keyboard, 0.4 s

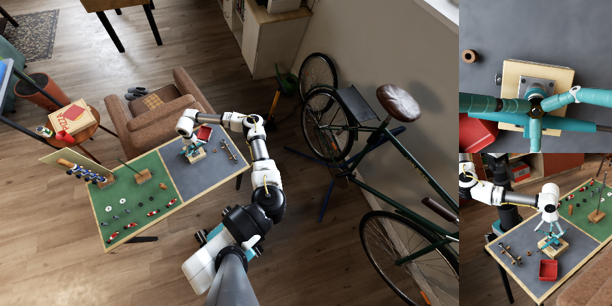R -236 1086 514, 0 100 0, -99 0 -17, 12, tips 0 -12 167, 11 7 167, -11 7 167. Camera 1165, 0 91 42, 100 0 0

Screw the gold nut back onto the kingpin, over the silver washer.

> a1 r1 w1 e2 x12
